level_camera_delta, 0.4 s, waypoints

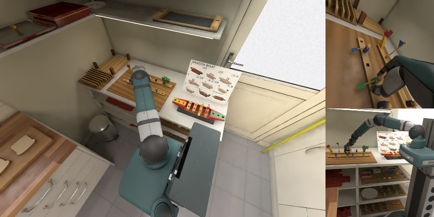R -227 798 863, 0 100 0, -23 0 97, 18, tips 15 24 124, 15 69 125, 6 44 74. Base. Head -65 55. Camera 1670, 0 82 57, 100 0 0

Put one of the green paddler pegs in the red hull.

R500505500500500500498t500502500i500498500m500499499 B500500500
